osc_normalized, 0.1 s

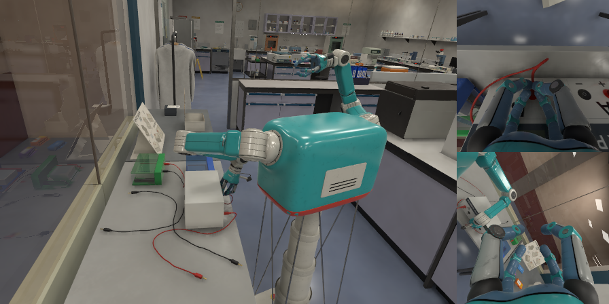R 337 -125 651, 13 97 -21, 95 -6 32, 39, tips 0 -27 123, 26 0 123, 0 26 123, -26 0 123. L 346 218 59, 9 30 -95, -88 -43 -22, 7, tips 0 7 121, 9 0 121, 0 -14 123, -13 0 123. Base. Camera -712 751 813, 81 -42 -41, -44 -90 5

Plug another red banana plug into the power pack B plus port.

[0.000, 0.000, 0.000, 0.000, 0.000, 0.000, 0.37, 0.000, 0.000, 0.000, 0.000, 0.000, 0.000, 0.000, 0.000, 0.000, 0.000, 0.000, 0.000, -0.010, -0.017, 0.000, -0.004, -0.001, -0.011, 1.00, 0.000, 0.000, 0.000, 0.000, 0.000, 0.000, 0.000, 0.000, 0.000, 0.000, 0.000, 0.000, 0.000, 0.000, 0.000]
